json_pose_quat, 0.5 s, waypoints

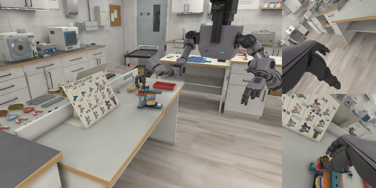R 612 -332 172, 0 -1 -100, 1 -100 1, 21, tips 15 30 124, 22 67 125, 5 66 125, -11 40 62, -27 38 56. L 470 360 214, 0 0 -100, -98 18 0, 96, tips 15 10 124, 26 -103 125, 5 -104 125, -11 -40 66, -27 -37 59. Base. Camera 1635 516 650, -72 -59 -37, -64 77 0
{"right": {"position": [0.612, -0.332, 0.172], "rotation": [0.005, 1.000, 0.003, 0.001], "gripper": 0.021, "thumb": [0.015, 0.030, 0.124], "index": [0.022, 0.067, 0.125], "middle": [0.005, 0.066, 0.125], "ring": [-0.011, 0.040, 0.062], "little": [-0.027, 0.038, 0.056]}, "left": {"position": [0.470, 0.360, 0.214], "rotation": [0.001, -0.642, 0.767, -0.002], "gripper": 0.096, "thumb": [0.015, 0.010, 0.124], "index": [0.026, -0.103, 0.125], "middle": [0.005, -0.104, 0.125], "ring": [-0.011, -0.040, 0.066], "little": [-0.027, -0.037, 0.059]}, "base": [0.000, 0.000, 0.000]}

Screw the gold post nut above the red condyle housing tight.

{"right": {"position": [0.611, -0.331, 0.172], "rotation": [0.005, 0.870, 0.493, 0.005], "gripper": 0.031, "thumb": [0.015, 0.024, 0.125], "index": [0.022, 0.070, 0.126], "middle": [0.005, 0.070, 0.125], "ring": [-0.012, 0.040, 0.066], "little": [-0.027, 0.038, 0.059]}, "left": {"middle": [0.005, -0.105, 0.125], "little": [-0.027, -0.038, 0.059]}}
